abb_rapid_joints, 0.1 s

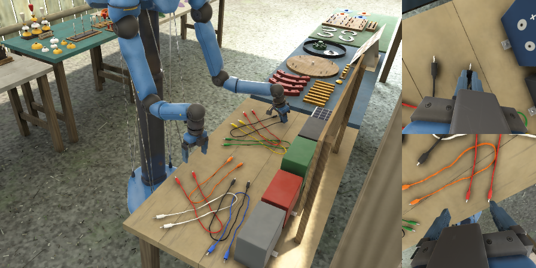R joints -6 20 94 0 -114 6, 543 -171 131, 0 0 -100, 0 -100 0, 94. L joints 29 14 81 -18 -80 49, 491 520 36, 9 39 -91, 98 -22 0, 12. Torso joints 773. Base. Camera 1479 -924 1079, -63 53 -57, 62 78 4
T_ROB_R: MoveAbsJ [-5.5,20.2,93.9,0.0,-114.1,5.5], vmax, fine, tool0;
T_ROB_R: g_MoveTo 94.0;
T_ROB_L: MoveAbsJ [28.9,14.5,81.5,-17.8,-80.0,49.2], vmax, fine, tool0;
T_ROB_L: g_MoveTo 12.2;
Set_torso [772.7];
Set_base [0.0,0.0,0.0];

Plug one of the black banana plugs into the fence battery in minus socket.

T_ROB_R: MoveAbsJ [-5.4,20.1,93.9,0.0,-114.1,5.5], vmax, fine, tool0;
T_ROB_L: MoveAbsJ [27.6,14.0,89.1,-15.1,-84.5,39.4], vmax, fine, tool0;
T_ROB_L: g_MoveTo 0.3;
